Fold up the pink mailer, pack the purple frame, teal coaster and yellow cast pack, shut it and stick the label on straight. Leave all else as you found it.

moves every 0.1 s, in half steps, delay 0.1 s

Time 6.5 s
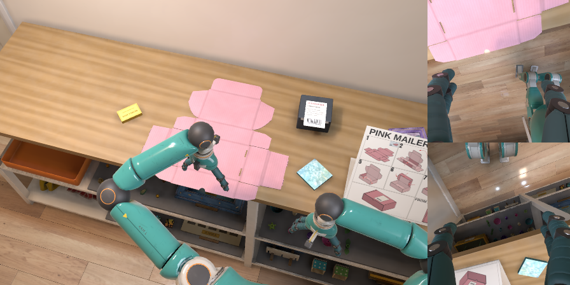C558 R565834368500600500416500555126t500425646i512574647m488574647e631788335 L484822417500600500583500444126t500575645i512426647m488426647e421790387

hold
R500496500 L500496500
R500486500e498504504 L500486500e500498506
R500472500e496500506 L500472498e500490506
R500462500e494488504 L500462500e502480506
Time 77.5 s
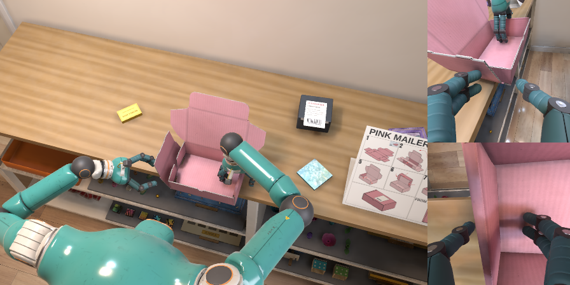C558 R509860433510600498405510528073t500454646i512544646m488545646e547796374 L439842430584553513500525403053t500535645i512466647m488466646e328824385

Ri500511501 L532476512505548511500
L527476512506554513500i500499500
L524486516514556518500
L523496518522554521500
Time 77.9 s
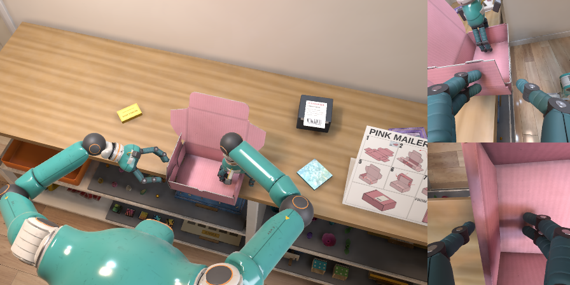C558 R509860433510600498405510528072t500454646i512544647m488544647e547796374 L445837432577562485460529413053t500535645i512466647m488466646e338817403

L524502520526552524500
L526504519529548526500i500499500
L530506518534544529500
L531510515538540531500
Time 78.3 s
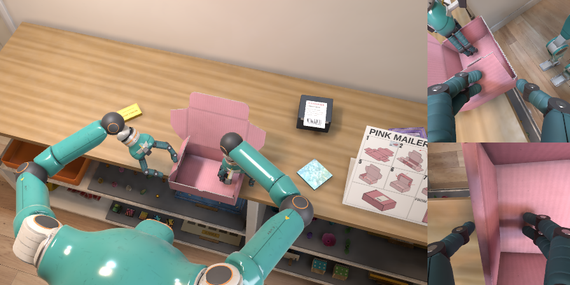C558 R509860433509600497405510528072t500454646i512544647m488544647e547796374 L449838435556579476426534442052t500535646i512467646m488466646e353809417

L529514516541538528500i500497500
L527520517541540523500
L526526519539546520500i500496501
L523528523535550515500
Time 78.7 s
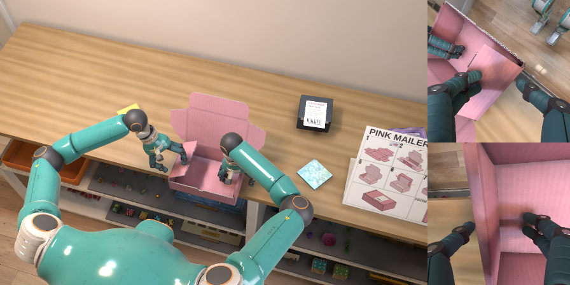C558 R509860433509600498405510528073t500454646i512544647m488544647e547796374 L455842439534593488407531481052t500535646i512466646m488466646e366802424

L521530523530552513500
L517532523523554512500
Ri500512501 L512536521515544513500
L506538515511530515500
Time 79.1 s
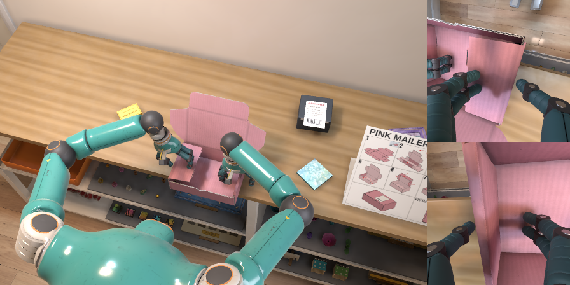C558 R509860433509600498405510528073t500454646i512544647m488544647e547796374 L458848443522597493405523522053t500535646i512464647m488466646e375800426

Ri500512500 L503526507507514510500i500501500m500499501
Li500502500
hold
hold
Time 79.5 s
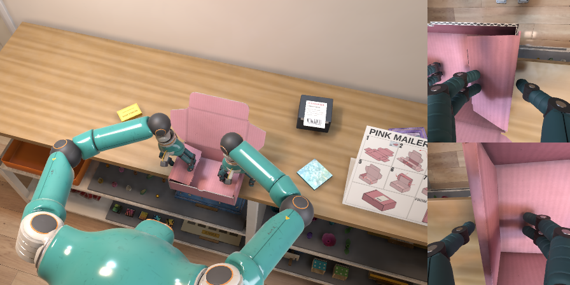C558 R509860433509600498405510528073t500454646i512544647m488545647e547796374 L458851444517598495406518529054t500535646i512464647m488465647e377800426

L502508504502500510500t500495500i500500499
L501516506504500520500
L501518508506500524500t500495500
L499518507508500523500t500495500
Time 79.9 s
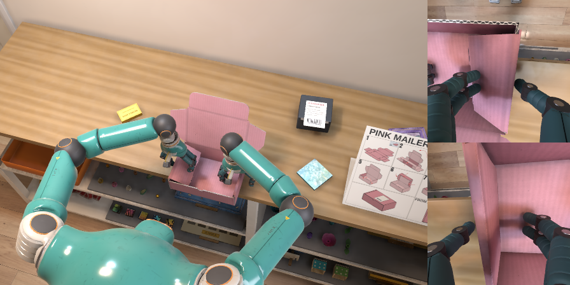C558 R509860433509600498405510528073t500454646i512545647m488545647e547796374 L458853445506600498405506530050t500531646i512464646m488465647e383798427

L499518507507498521500t500495500i500500501
L501518506506498519500t500495500m500501500
Rm500507500 L502516504506500519500t500495500
L502516504504500520500t500495500
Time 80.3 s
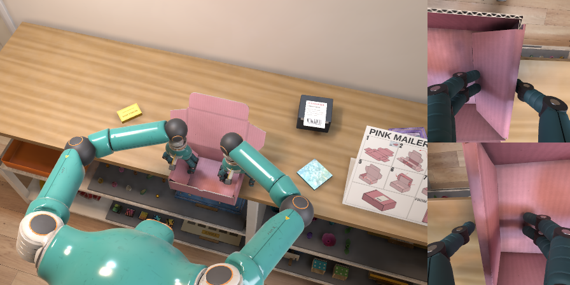C558 R509860433509600498405510528073t500454646i512544647m488545647e547796374 L457857446489599504405488529044t500525646i512464647m488465647e391797427

L500514504505500515500t500498500
L497512503503500512500t500495498i500505499m500505499
L495512504501500508500
L495510504501500506500t500495498i500506499m500506499
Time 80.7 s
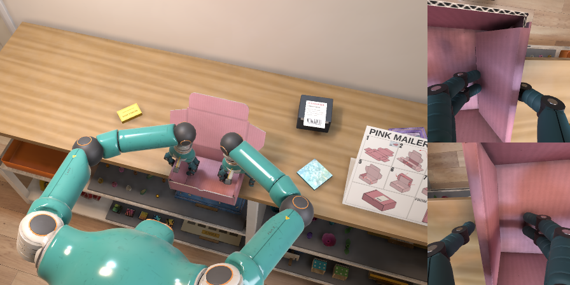C558 R509860433509600497405510528073t500454646i512545646m488545646e547796374 L457858446481598506406480528038t500522645i512466646m488467646e395797427

Ri500511500 L495510504502500505500
L493508505502500505500t500497500i500504500m500504500
L493508505501500506500t500497500i500504500m500504500
L493508505501500506500i500503500
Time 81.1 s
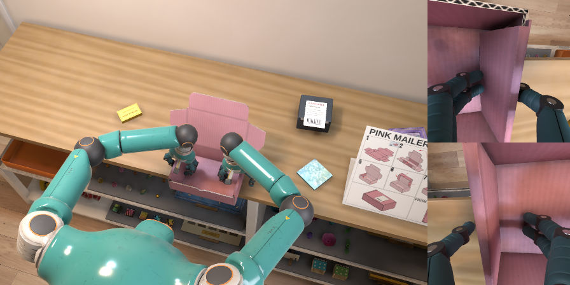C558 R509860433509600497405510528073t500454646i512545646m488545646e547796374 L455860446477597507407476528031t500518644i512470646m488470646e397797426

L493508505502500505500t500497500i500503500m500503500
L493508505502500505500i500503500m500503500
L495508504t500498500m500503500
Rm500506501 Lt500498500i500503500m500504500
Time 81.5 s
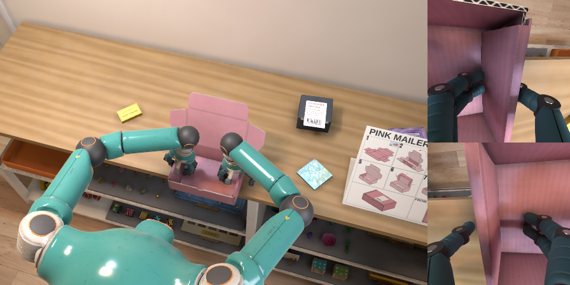C558 R509860433509600498405510528074t500454646i512546646m488546646e547796375 L454860447474596509408473528027t500516644i512472646m488472646e397797426

Ri500509501m500505501 Li500503500
Rm500504501
R501502502500500500500i500508501 L499502503500500500500
Lt500498499
Ri500504501m500500501 Lt500495499i500504500m500504500
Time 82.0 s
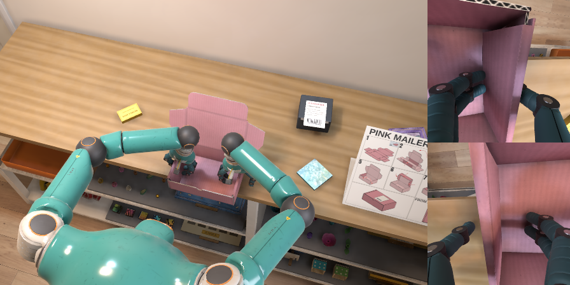C558 R509860434508600498404508528078t500455646i512552647m488549647e548796374 L454860447474596508408473528026t500516644i512473646m488473646e397797426

Ri500499500m500497500 Lt500494498i500505499m500505499
Ri500498500m500496500 Lt500493498m500506499
R500504500i500497500m500496499 Lt500492497i500507498m500507498
Ri500495500 L499504498t500491497m500507499
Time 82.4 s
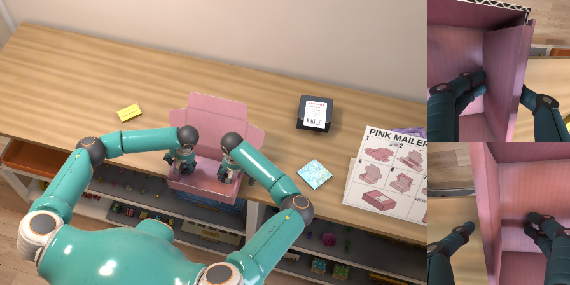C558 R509860434509600498405509528076t500455646i512551647m488545647e547796374 L454860447474596509408473528024t500515644i512474646m488474646e397797426

Ri500494500 L498506496498500501500t500491496i500507498m500508498
Ri500494500 L495506498493500490500t500490496i500508498m500508498
Ri500495500 L492504501491500475500t500489496m500509498
L490502502490500467500t500489496i500509498m500510498
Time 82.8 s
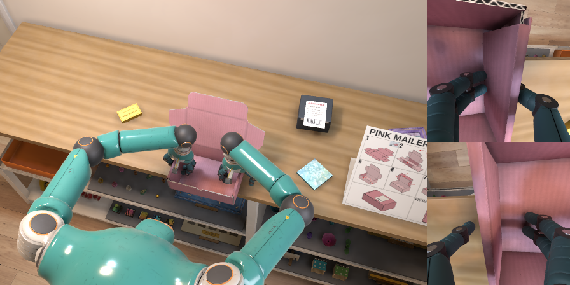C558 R509860434509600498405509529073t500454646i512546647m488544647e547796374 L454860447483598505406482529020t500512644i512475646m488475646e391798427

Ri500496500 L490502502489500465500
L493502503489500465500t500490496i500511498m500512497
Ri500498499 L495502502489500465500i500512497m500513496
L496502502492500477500t500489495i500513497m500514496
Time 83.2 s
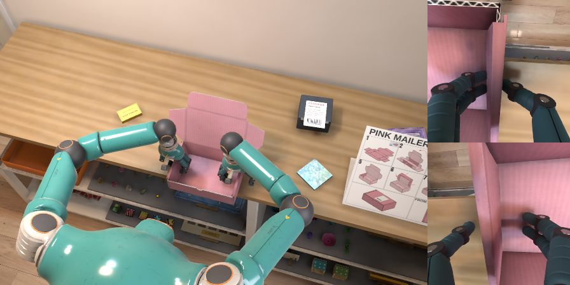C558 R509860434509600498405509529072t500454646i512543647m488544647e547796374 L453861447509600497405510529015t500509643i512477646m488477646e377802426

Ri500501500
L502502499499500498500t500488495i500512497m500513496
Lt500487494i500512496m500513496
Ri500501500 Lt500486494i500512496m500514496
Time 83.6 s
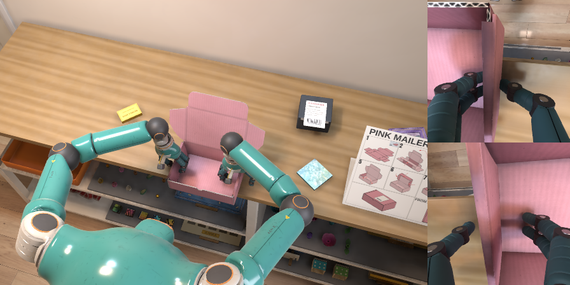C558 R509860434509600498405510529072t500454646i512543647m488544646e547796374 L453861447513599496405514529010t500507642i512480646m488480646e375803425

Lt500486493i500513495m500514495
hold
Ri500502500 Lt500486493i500513496m500514495
Lt500486493
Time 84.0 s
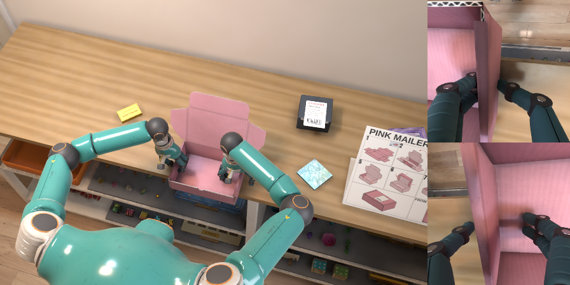C558 R509860434509600498405509529072t500454646i512543646m488544646e547796374 L453861447513599496405514529004t500504642i512483645m488483645e375803425

L499500498t500485493i500513496m500515495
Lt500484491i500515495m500516494
Lt500482490i500516494m500517493
hold
Lt500481489i500517493m500518492
R500488500
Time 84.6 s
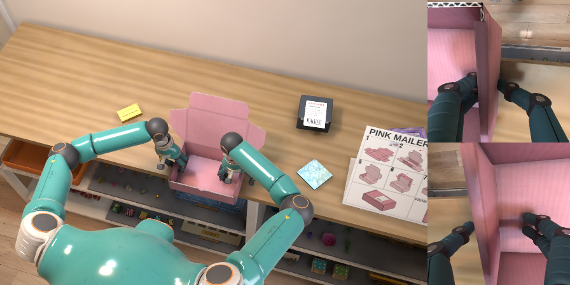C558 R509860434509600498405509528072t500454646i512544646m488544646e547796374 L452861447513599496405514529003t500504642i512484645m488484645e375803425

R502452499i500502501
R502420499i500501500
R500410500i500499500
R507412495498506501500
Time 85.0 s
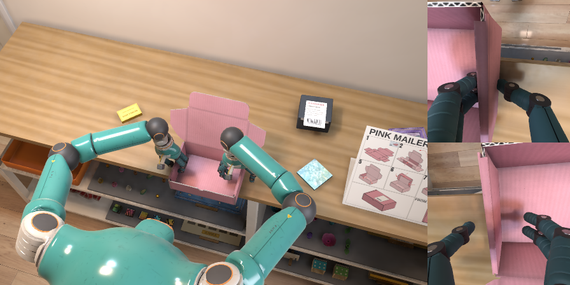C558 R509848434509600498405509528073t500454646i512546647m488544646e549789375 L453860447513599496405514529003t500504642i512483645m488484645e375803425

R521414482501518502500
R538424463502536504500 L501500497
R561450440502558505500 L499500494
R579472426505574507500e573482413 L498500490
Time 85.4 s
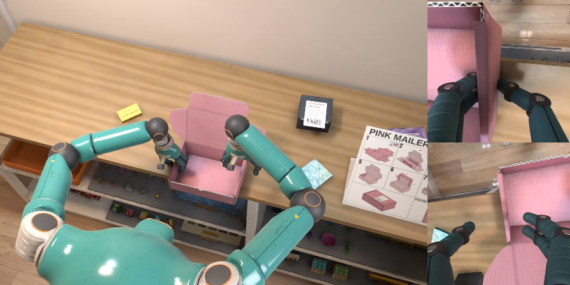C558 R515830428507600498412507547073t500454646i512545647m488544646e558782367 L453860447513599496405514529003t500504642i512483645m488484645e375803425

R585478419505580507500e573478398 L498500490
R585478419505582507500 L497500493
R583478420505582507500
R569484433502568505500 L499500498
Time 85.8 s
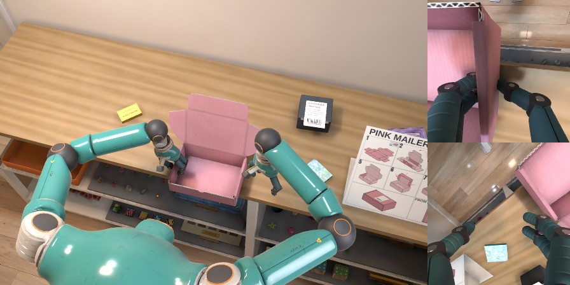C558 R534825410501600500456500590073t500454646i512544647m488544646e573776343 L452861445513599496405514529003t500504642i512483645m488484645e373804425

R535492465502534504500
R509498492
Lt500482490i500518493m500519492
hold
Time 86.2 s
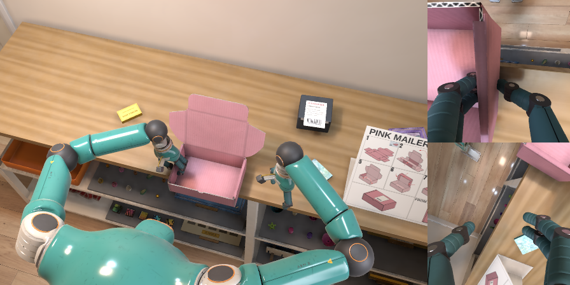C558 R541824403499600502477498597073t500454646i512544647m488544646e575774336 L452861445513599496405514529003t500504642i512483645m488484645e373804425

hold
hold
hold
L500498500
hold
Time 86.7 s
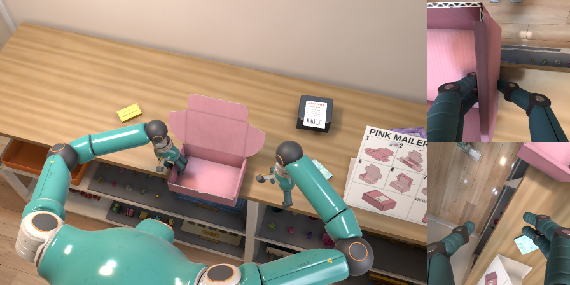C558 R541824403499600502477498597073t500454646i512544647m488544646e575774336 L452860445513599496405514529003t500504643i512484645m488484645e374803425

hold
hold
B503500500
B513500500
B528500500
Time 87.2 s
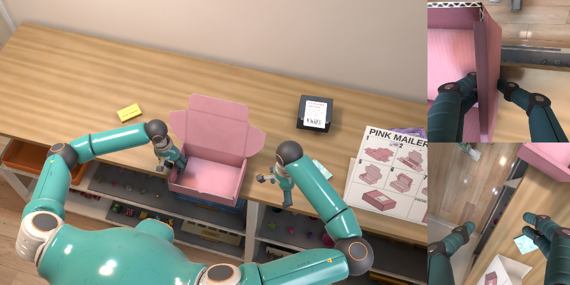C558 R541823405499600502477498597073t500454646i512544647m488544646e576774338 L452860446513599496405514529003t500504643i512484645m488484646e374803427

B543501501
B551501501
B552500501
B546500501
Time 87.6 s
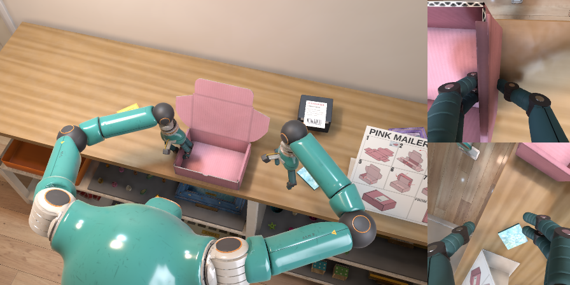C558 R547824426499600501477498597073t500454646i512544647m488544646e581774358 L458861467513599496405514529003t500504643i512484645m488484646e380803447

R499498494500502500500 B534500500
B519500500
hold
hold
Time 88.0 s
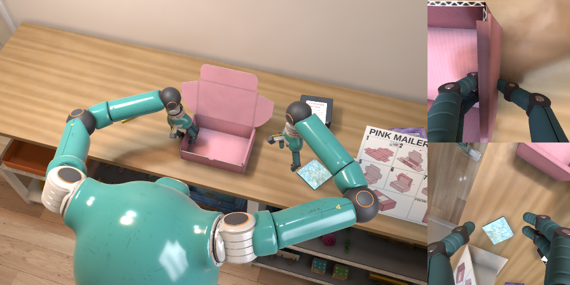C558 R550824436499600501478499597073t500454646i512544647m488544646e584774368 L461861477513599496405514529003t500504643i512484645m488484646e383803456

hold
hold
hold
hold
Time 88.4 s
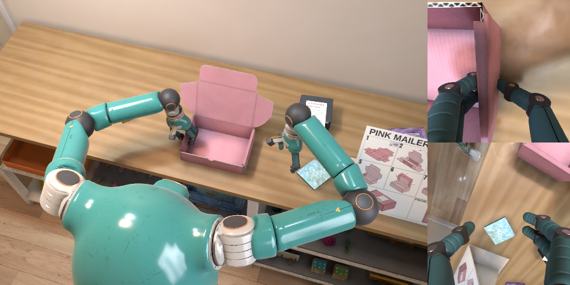C558 R550824435499600501478498597073t500454646i512544647m488544646e584774368 L461860476513599496405514528003t500504643i512484646m488484646e382803456

hold
hold
hold
hold
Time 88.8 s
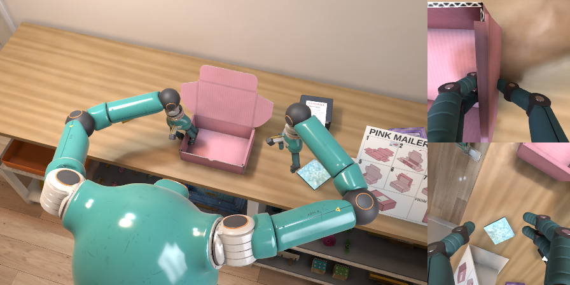C558 R550824435499600501478498597073t500454646i512544647m488544646e584774368 L461860476513599496405514529003t500504643i512484646m488484646e382803456

Lt500491496i500509497m500510496
Lt500499500i500501500m500501500
Lt500501500i500499500m500499500
Lt500502500i500497500m500497500
Lt500504499i500497499m500497499
Lt500512501i500494500m500494500
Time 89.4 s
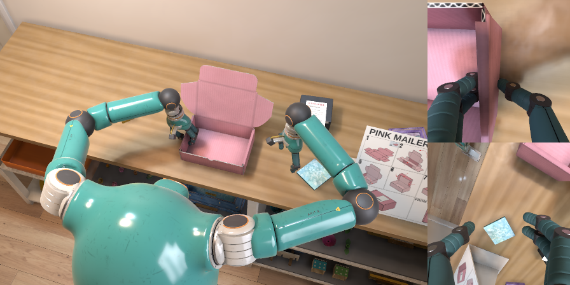C558 R550824435499600501478498597073t500454646i512544647m488544646e584774368 L461860476513599496405514529009t500507644i512481646m488481646e382803456

Lt500514501
Lt500511502i500497501m500498501
Lt500506501i500502500m500502500
Lt500503501i500503500
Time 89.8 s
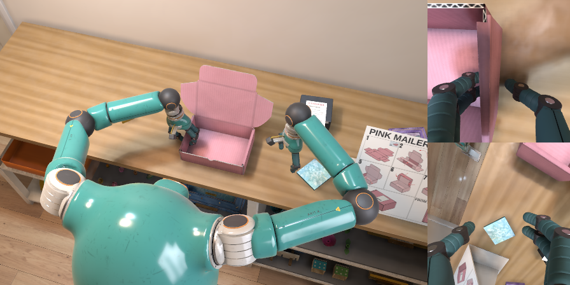C558 R550824435499600501478498597073t500454646i512544647m488544646e584774368 L461860476513599496405514529027t500520645i512476646m488477646e382803456

L502496499502500504500m500502500
L504490500501500508500
L508486499503500512500
L507486497504500514500
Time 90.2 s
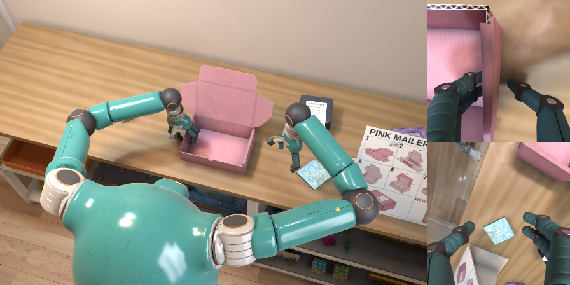C558 R550824435499600501478498597073t500454646i512544647m488544646e584774368 L461859476509600497405510529026t500522645i512479646m488479646e386802457

L510478498504500514500
L508464499505498515500
L505450498505496515500
L504440498505494515500
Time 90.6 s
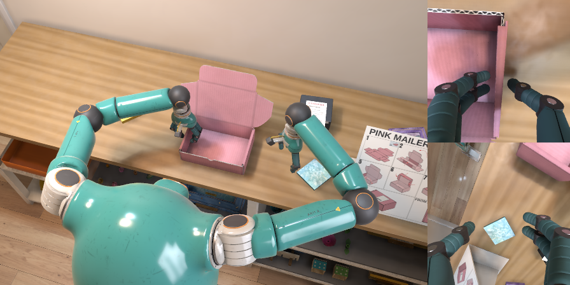C558 R550824435499600501478498597073t500454646i512544647m488544646e584774368 L463852476498600500404498528026t500522645i512479646m488479646e392796459

L494444501503488516500e522456510
L479462502504480518500e513454510
L476480504503482516500e508464508
L487492501501492508500
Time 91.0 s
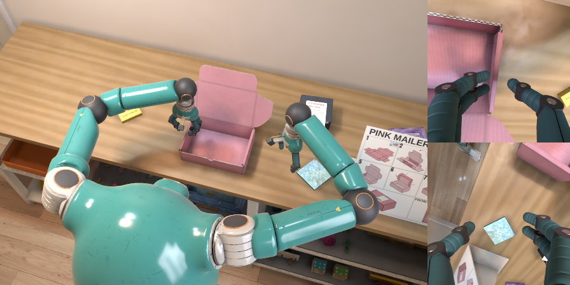C558 R550824435499600501478498597073t500454646i512544647m488544646e584774368 L460842476485599503403485517026t500522645i512479646m488479646e396787461

hold
L500500500
hold
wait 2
L500502500
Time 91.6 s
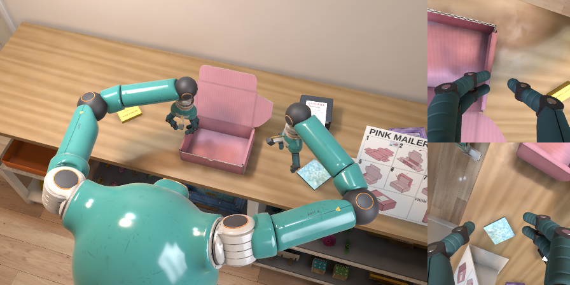C558 R550824435499600501478498597073t500454646i512544647m488544646e584774368 L459841476483599503403483515026t500522645i512479646m488479646e396787461

hold
hold
hold
L495512502
L492522506
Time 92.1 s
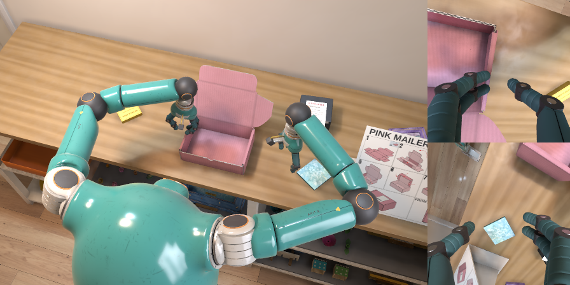C558 R550824435499600501478498597073t500454646i512544647m488544646e584774368 L459842476483599503403483515026t500522645i512479646m488479646e395788461

L493526505
L498524501i500499501
L499522498i500497502m500498501
L497520499499498503500i500495503
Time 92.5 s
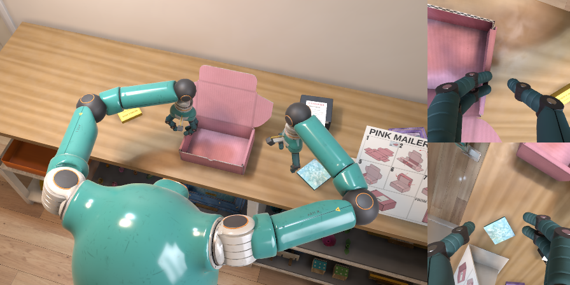C558 R550824435499600502478498597073t500454646i512544647m488544646e584774368 L458845477484599503402484515022t500522645i512484644m488483645e395789461

Li500492504m500494503
Li500491504m500493503
L493512499t500504500i500485504m500487503
L491488500t500513500i500473504m500476503e495484504
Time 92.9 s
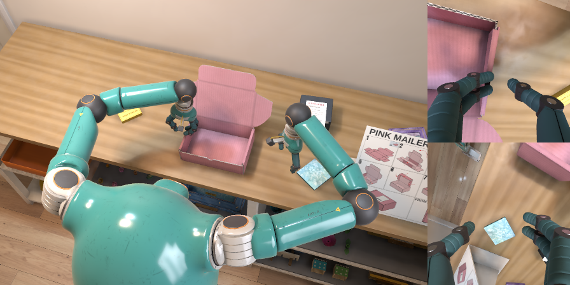C558 R550824435499600501478498597073t500454646i512544647m488544646e584774368 L458845477484599503402484514021t500522645i512485644m488483645e395789461

L482462499501494502500t500513500i500470503m500473502e486456508
L448448501503474497500i500474501m500481501e443456505
L408450503503454492500i500496499m500498499e398470496
L384464505502446490500i500507499m500506499
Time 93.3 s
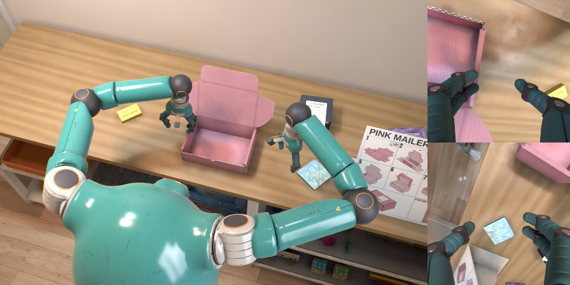C558 R550824435499600502478498597073t500454646i512544647m488544646e584774368 L447836477486599501401486495062t500535645i512455648m488458647e382781461

L381468506501442488500i500511499
L381470506501442488500m500504500
L380470504502442490500m500502500
L380470504504442489500
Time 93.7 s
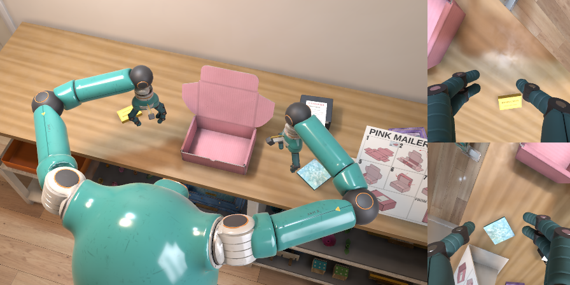C558 R550824435499600502478498597073t500454646i512544647m488544646e584774368 L424830478494600500409494458054t500535645i512465647m488465647e354777453

L389472505502446490500
L431484502500466496500
L478496501
L501500502500500500500
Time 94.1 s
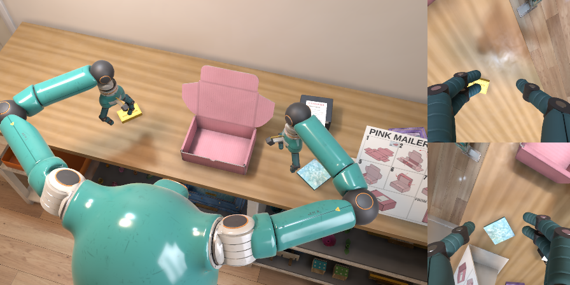C558 R549823435499600502478498597073t500454646i512544647m488544646e584774368 L405825478499600501427500431053t500535645i512465647m488465647e340772443

hold
hold
hold
B499498502
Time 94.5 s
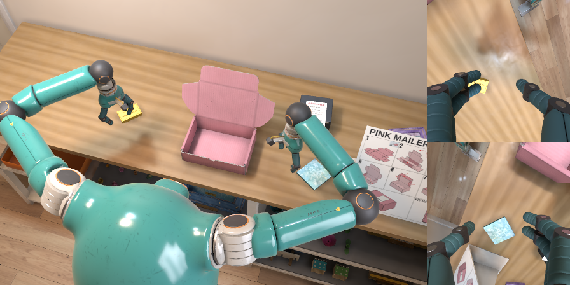C558 R550824435499600501478498597073t500454646i512544647m488544646e584774368 L405825479499600501427500432053t500535645i512465647m488465647e340772443

B498496506
B496493510
B495489513
B493486517
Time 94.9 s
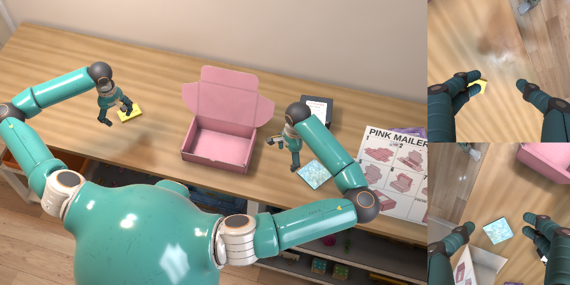C558 R549824435499600501475498597073t500454646i512544647m488544646e586774369 L404825476499600501428500430053t500535645i512465647m488465647e340772438

B492483521
B491480525
B490478528
B489475532
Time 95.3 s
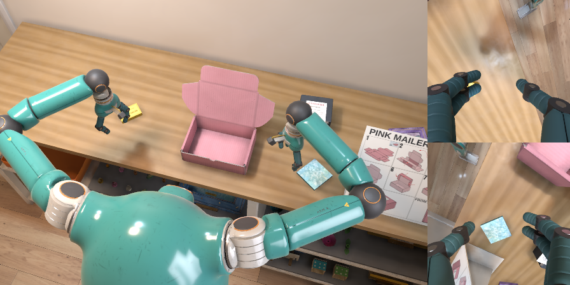C558 R550824437499600501469498595073t500454646i512544647m488544646e592774374 L402825467499600501433500425053t500535645i512465647m488465647e341772424

B488473535
B487471537
B486469539
B485466542
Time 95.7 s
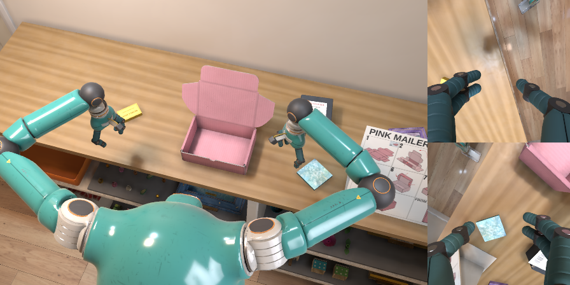C558 R551824439499600501459498591073t500454646i512544647m488544646e600774381 L401825453499600501442500419053t500535645i512465647m488465647e345772403

B485465544
B484464546
B484463547
B483461549
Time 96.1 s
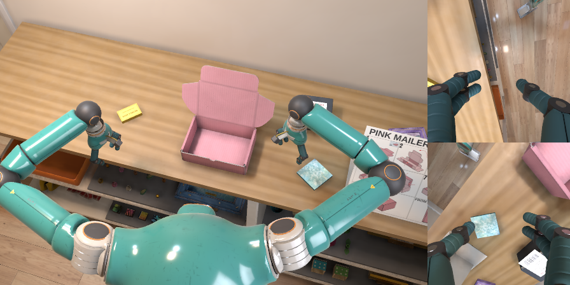C558 R552824442499600501446499584073t500454646i512544647m488544646e608774392 L401825435499600501454500411053t500535645i512465647m488465647e353772377

B483461549
B483460550
B483461550
B483461549
